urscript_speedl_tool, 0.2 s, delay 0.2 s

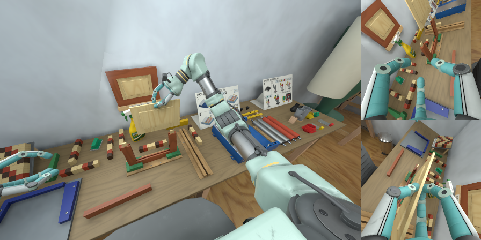R -109 298 467, -71 64 -28, -36 1 93, 1, tips 0 -11 146, 5 5 145, -5 5 146. L -416 360 194, 49 47 73, 83 0 -56, 49, tips 0 33 147, 28 -16 147, -28 -17 147. Base. Head -21 40. Camera 710, 0 64 76, 100 0 0

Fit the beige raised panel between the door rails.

speedl(in_tool([0.000, 0.000, 0.000, 0.00, 0.00, 0.00]), a=5) # right
rq_move(203) # right
set_thumb([0.000, 0.000, 0.000]) # right
set_index([0.000, 0.000, 0.000]) # right
set_middle([0.000, 0.000, 0.000]) # right
speedl(in_tool([0.000, 0.000, 0.000, 0.00, 0.00, 0.00]), a=5) # left
rq_move(165) # left
set_thumb([0.000, 0.000, 0.000]) # left
set_index([0.000, 0.000, 0.000]) # left
set_middle([0.000, 0.000, 0.000]) # left
set_base([0.000, 0.000, 0.00])
set_head([0.00, 0.00])
